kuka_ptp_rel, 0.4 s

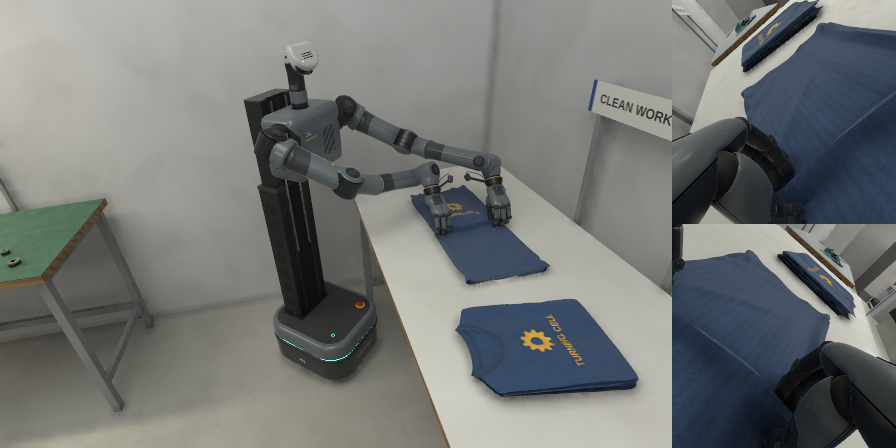R joints 65 -4 -80 59 33 -97 124, 567 120 820, 1 0 -100, 70 -71 0, 29, tips 17 23 123, 25 68 125, 6 68 124, -15 68 121. L joints 47 32 -27 51 70 -60 -43, 719 255 820, 0 0 -100, -68 73 0, 28, tips 17 -24 124, 25 -68 125, 6 -68 125, -14 -67 121. Torso joints 661. Base. Camera 1068 -1135 1655, -54 67 -51, 81 58 -11

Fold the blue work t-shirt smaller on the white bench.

R: PTP_REL {A1 2.05, A2 0.21, A3 -3.17, A4 0.42, A5 3.93, A6 0.96, A7 2.17}
R: GRIP(15.6)
R: SET_thumb({thumb_x 0.0, thumb_y 4.7, thumb_z -0.1})
R: SET_index({index_x -0.5, index_y -5.8, index_z 0.1})
R: SET_middle({middle_x 0.0, middle_y -5.8, middle_z 0.0})
R: SET_ring({ring_x 0.5, ring_y -5.0, ring_z 0.0})
L: PTP_REL {A1 -0.81, A2 0.54, A3 0.25, A4 0.89, A5 0.14, A6 -0.10, A7 -0.09}
L: GRIP(15.2)
L: SET_thumb({thumb_x -0.1, thumb_y -4.9, thumb_z 0.0})
L: SET_index({index_x -0.5, index_y 5.8, index_z 0.1})
L: SET_middle({middle_x 0.0, middle_y 5.9, middle_z 0.1})
L: SET_ring({ring_x 0.6, ring_y 6.3, ring_z 0.0})
SET_torso({t1 1.9})
